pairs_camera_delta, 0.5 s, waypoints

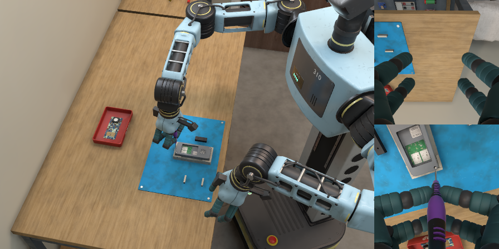R -53 46 1297, -1 62 78, -48 68 -55, 3, tips 18 -10 107, 19 9 107, -19 5 109, -19 -5 109. L 77 200 1060, -34 53 78, -19 77 -61, 58, tips 19 37 131, 19 -36 131, -19 -37 131, -19 36 131. Base. Camera 1135, 0 -62 -79

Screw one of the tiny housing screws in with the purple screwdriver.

R: position x=+1 y=+6 z=+7 rotation rx=+0.0 ry=+0.0 rz=+0.0 grip=-3 thumb thumb_x=-1 thumb_y=+10 thumb_z=-8 index index_x=+7 index_y=-15 index_z=-14 middle middle_x=+0 middle_y=-17 middle_z=-17 ring ring_x=+0 ring_y=+17 ring_z=-17 | L: grip=+1 thumb thumb_x=+0 thumb_y=+0 thumb_z=+0 index index_x=+0 index_y=+0 index_z=+0 middle middle_x=+0 middle_y=+0 middle_z=+0 ring ring_x=+0 ring_y=+0 ring_z=+0
